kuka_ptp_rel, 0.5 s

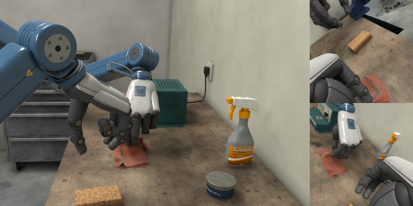R joints 31 37 -19 120 59 -91 9, 650 -198 160, -10 11 -99, 81 59 -2, 50, tips 22 30 176, 34 102 178, 9 102 178, -14 57 93, -30 55 85. L joints 47 21 -41 88 70 -91 -45, 722 53 56, -3 9 -100, 1 100 9, 0, tips 21 -48 176, 34 -68 177, 9 -69 177, -15 -61 79, -31 -59 72. Torso joints 467. Camera 762 -856 469, 3 95 -30, 100 -2 4

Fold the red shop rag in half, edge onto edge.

R: GRIP(50.2)
L: PTP_REL {A1 5.24, A2 1.45, A3 -1.21, A4 2.12, A5 -0.18, A6 -7.42, A7 4.07}
